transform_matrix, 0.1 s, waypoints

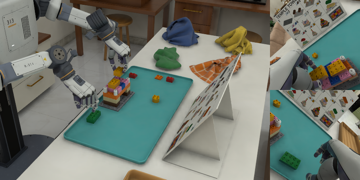R 525 -149 92, 0 0 -100, 100 3 0, 30, tips 15 16 124, 15 78 125, 6 44 74, -10 40 66, -21 39 60. L 548 91 140, 0 0 -100, -100 1 0, 15, tips 15 -26 124, 15 -66 125, 6 -45 62, -10 -43 56, -22 -42 51. Camera 1073 -1005 800, -32 78 -53, 92 39 2
right matrix: -0.035 0.999 -0.003 0.525 0.999 0.035 -0.002 -0.149 -0.002 -0.003 -1.000 0.092; gripper: 0.030; thumb: 0.015 0.016 0.124; index: 0.015 0.078 0.125; middle: 0.006 0.044 0.074; ring: -0.010 0.040 0.066; little: -0.021 0.039 0.060
left matrix: -0.005 -1.000 -0.002 0.548 -1.000 0.005 -0.003 0.091 0.003 0.002 -1.000 0.140; gripper: 0.015; thumb: 0.015 -0.026 0.124; index: 0.015 -0.066 0.125; middle: 0.006 -0.045 0.062; ring: -0.010 -0.043 0.056; little: -0.022 -0.042 0.051

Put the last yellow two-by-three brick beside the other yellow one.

right matrix: -0.034 0.999 -0.003 0.525 0.999 0.034 -0.002 -0.150 -0.002 -0.003 -1.000 0.092; thumb: 0.014 0.016 0.124; middle: 0.006 0.044 0.073; ring: -0.010 0.041 0.066; little: -0.022 0.039 0.060
left matrix: -0.007 -1.000 0.002 0.548 -1.000 0.007 -0.001 0.091 0.001 -0.002 -1.000 0.140; gripper: 0.001; thumb: 0.017 -0.048 0.117; index: 0.019 -0.045 0.118; ring: -0.010 -0.043 0.055; little: -0.021 -0.041 0.051
